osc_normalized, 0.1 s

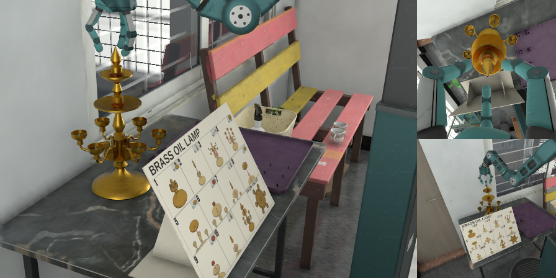R 552 272 395, 7 2 -100, -64 -77 -6, 58, tips 0 -38 152, 33 19 152, -32 18 152. Base. Camera -354 1245 718, 49 -77 -40, -84 -55 3

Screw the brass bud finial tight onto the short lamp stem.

[-0.088, 0.088, 0.094, 0.050, -0.090, 0.026, 0.19, 0.000, 0.000, 0.000, 0.000, 0.000, 0.000, 0.000, 0.000, 0.000, 0.000, 0.000, 0.000]
